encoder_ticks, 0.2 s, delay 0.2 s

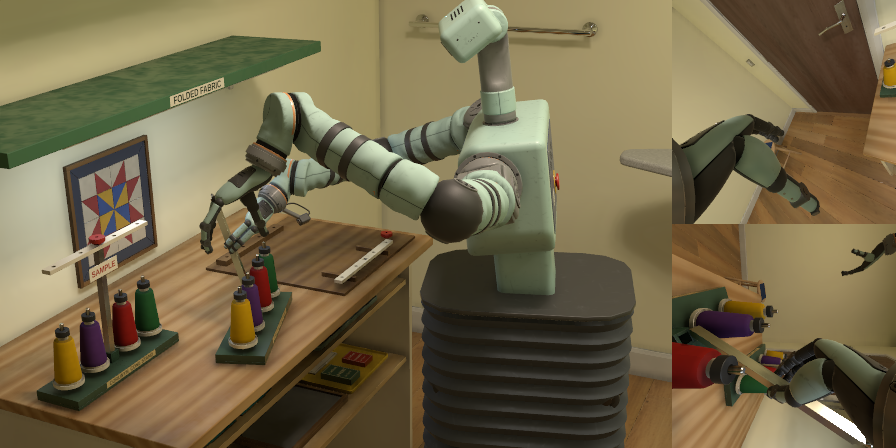R joints 65 36 -56 94 63 -40 -22, 580 37 181, 67 19 -72, -5 98 21, 10, tips 13 28 105, 18 50 105, 3 50 105. L joints -9 103 42 104 114 -115 97, 409 522 394, 0 0 -100, -71 -71 0, 81, tips 13 10 103, 18 -89 104, 3 -90 105. Torso joints 245. Base. Camera -64 1917 948, 21 -92 -34, -98 -21 -3
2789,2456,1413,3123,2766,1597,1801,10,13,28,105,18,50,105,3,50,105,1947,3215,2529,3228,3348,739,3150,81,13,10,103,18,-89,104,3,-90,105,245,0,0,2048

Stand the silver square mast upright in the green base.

2734,2449,1436,3189,2619,1573,1834,0,14,39,101,18,43,103,4,48,103,1947,3213,2530,3228,3348,738,3150,81,13,10,103,18,-89,104,3,-90,105,245,0,0,2048
